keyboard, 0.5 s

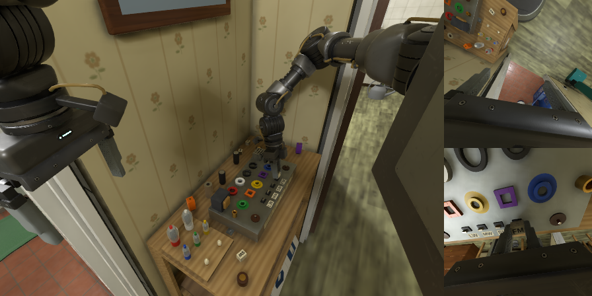R 187 592 643, 13 97 -21, 55 11 83, 26. L -202 218 205, 0 100 0, -28 0 -96, 110. Base. Camera 671, -3 58 82, 100 6 0

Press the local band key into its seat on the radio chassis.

R> a1 f2 s5 i5 j1 x26
